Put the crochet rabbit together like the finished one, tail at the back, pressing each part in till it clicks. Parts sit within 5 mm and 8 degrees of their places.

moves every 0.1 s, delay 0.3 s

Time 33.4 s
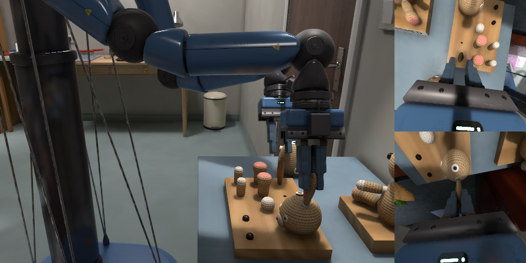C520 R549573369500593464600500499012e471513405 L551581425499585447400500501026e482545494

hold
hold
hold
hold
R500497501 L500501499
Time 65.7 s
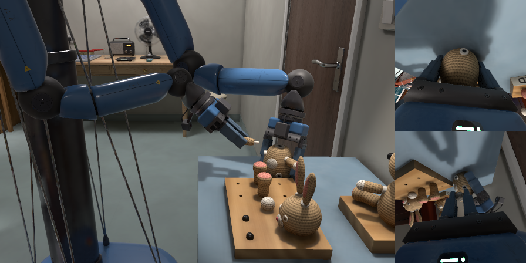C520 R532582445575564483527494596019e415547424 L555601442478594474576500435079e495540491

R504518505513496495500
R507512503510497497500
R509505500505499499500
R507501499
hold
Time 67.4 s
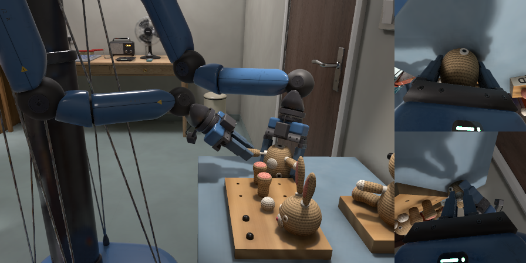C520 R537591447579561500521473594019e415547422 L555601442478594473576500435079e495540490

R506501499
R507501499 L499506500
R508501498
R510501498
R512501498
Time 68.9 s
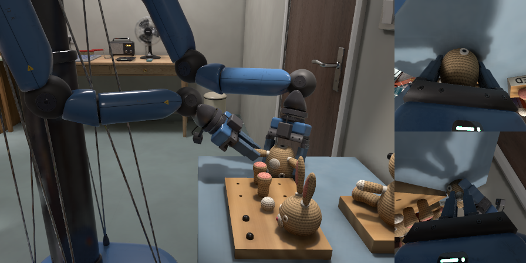C520 R541591446579561500520474594019e419546423 L556601442478594473577499436079e496539490

hold
hold
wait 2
R498498500
R490492500
R481485499501501500510
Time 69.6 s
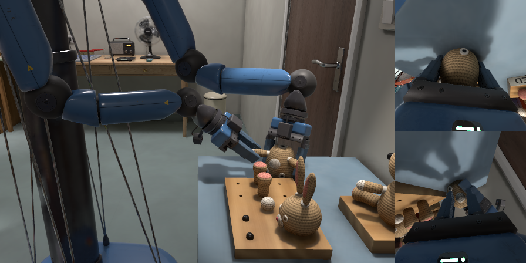C520 R541591446579561500521474594031e419546423 L556601442478594473577500436079e496539490

R476476495507505501500
R476470490513510503500 L500499500
R483471484521517505500 L499490500500500499500
R492476480527522506500 L499481500500503496500
R496482478529524507500 L496479500501511488500
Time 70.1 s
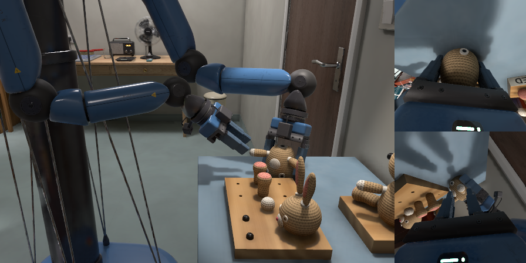C520 R531581444578563500528465589039e409548420 L556601442478594473577500436079e496539490

R498486477528525507500 L494482499502518478500
R499490477528525506500 L491486499503522473500
R500493478528525505500 L491488498503524472500
R501497477528525505500 L491489498504525473500
R501500477529525505500 L492490498505525473500
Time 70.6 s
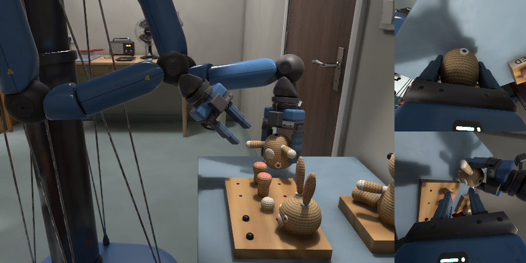C520 R529572432570571503565435539041e410548419 L554591442501598479556482419079e484544493

R502504476529525505500 L492490498505525473500
R503507476528525505500 L490490497506525472500
R503509475528524504500 L489490497506525472500
R503512474528524504500 L488489497507524473500
R503516473528525504500 L487488496508524473500
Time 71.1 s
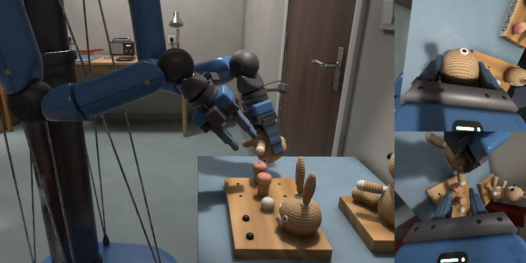C520 R530573419566574511573440468041e413547417 L549586440541588477499475403079e464548504

R504519472529524504500 L486487495508523474500
R505523469529524503500 L485488496506517480500
R505525467527523503500 L486489496503511486500
R503521470520516502500 L492494498502506493500
R502514476512509501500 L498498499501502498500
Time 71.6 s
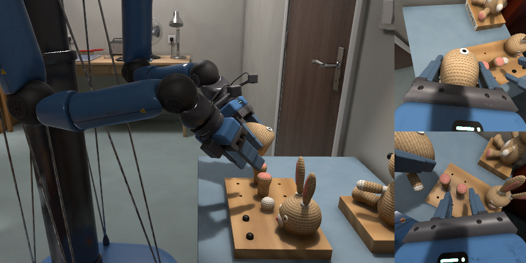C520 R532582403568570521547479414041e415547413 L541579438567565465452501412079e449547519

R501508486506505501500
R501502495 L500500500
hold
hold
hold
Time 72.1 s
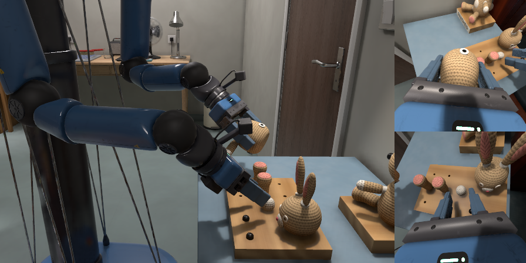C520 R533589392571567524531501405041e418546410 L540577437569562462448506415079e448546521

hold
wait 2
R499499500
L500500500
R499500500
hold
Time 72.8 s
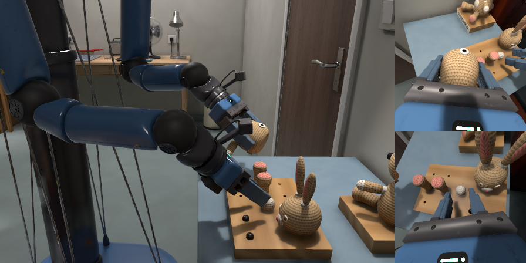C520 R533589392571567524531500405041e418546410 L540578438569562462448506415079e448546521

hold
hold
R506504502
R512510504
R514512505
R514512504
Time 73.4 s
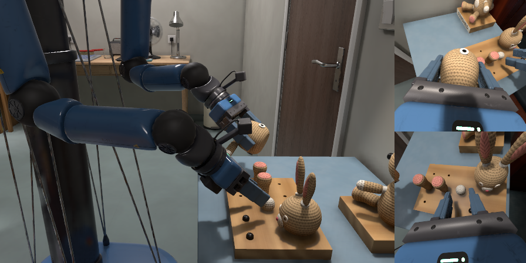C520 R533589392571567523531500405041e418546409 L540578438569562462448506415079e448546521

R510509503
R506505502
R502502502
R500500501
R500500500
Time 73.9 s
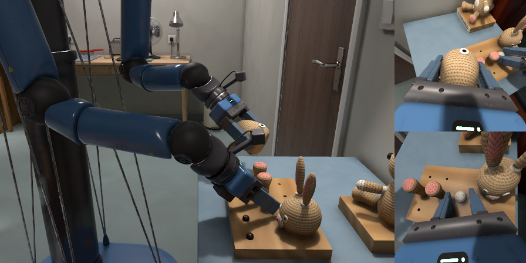C520 R540595394571567524531500405041e424544408 L540578438569562462448506415079e448546521

R500500500500500500460
hold
hold
hold
hold
hold
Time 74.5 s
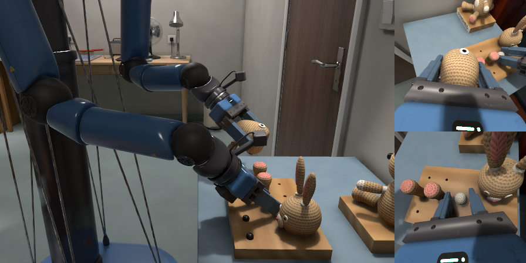C520 R540596395571567523531500405033e424544408 L540578438569562462448506415079e448546521

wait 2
R500491500
R500480500
R499470504501499501500
R499463510503497501500
R499457519507495503500
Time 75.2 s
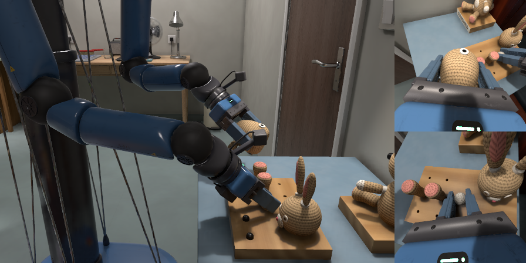C520 R540593395571567523531500405027e424545408 L540578438569562462448506415079e448546521

R498454528510493505500
R498457537511491507500
R497462544511490508500
R496470550510489510500
R496478551509489510500
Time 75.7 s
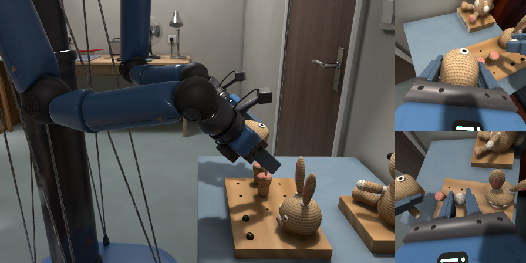C520 R539571405564567537539513409027e428543408 L540578438569562462448506415079e448546521

R497484540506492507500
R498489526503496503500
R499493513501498501500
R500497505
hold
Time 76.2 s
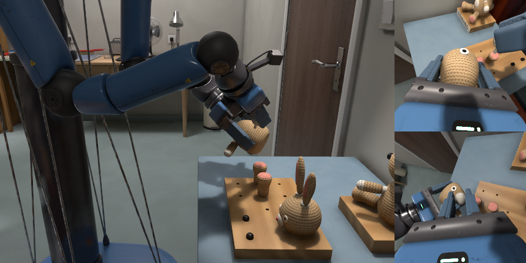C520 R538558428546569556550532419027e436541411 L540578438569562462448506415079e448546521

hold
R506500504
R512501508
R515502511
R515503512
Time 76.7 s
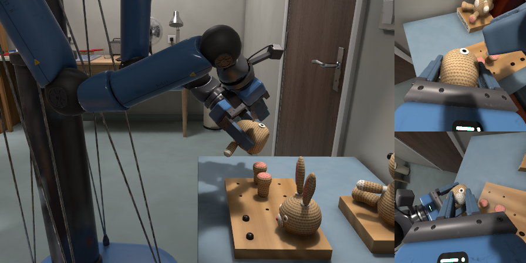C520 R538557431545569557550533420027e437540411 L540578438569562462448506415079e448546521

R509505509
R502507504499500499500
hold
hold
hold
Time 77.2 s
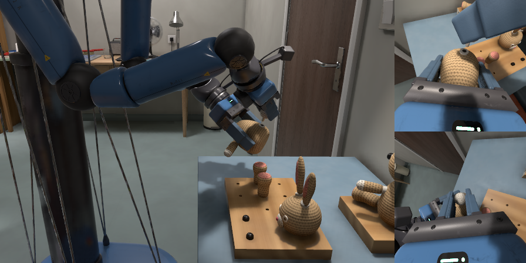C520 R545559436545569557550533420027e441538412 L540578438569562462448506415079e448546521

hold
R500500501
R500501501
R499503501
R499504501
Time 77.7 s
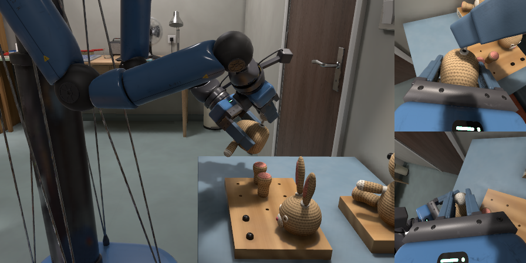C520 R544560436545569556551532420027e441538412 L540578438569562462448506415079e448546521

R499504501
R499504501
R498505501
R498506502
R499505502
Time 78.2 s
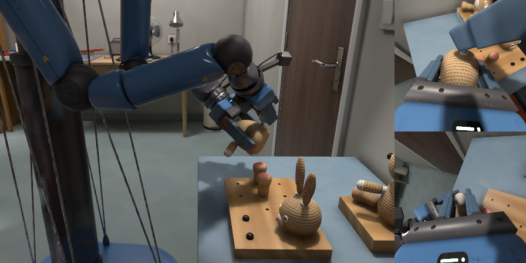C520 R544562436546569556551532420027e440539413 L540578438569562462448506415079e448546521

R499504501
R500505501
R500507502
R500508502
R499509502
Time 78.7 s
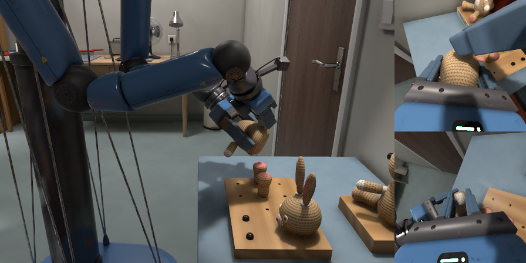C520 R544564437546569556551532420027e439539413 L540578438569562462448506415079e448546521

R499510502
R499511502
R500512503
R500513503
R499514503
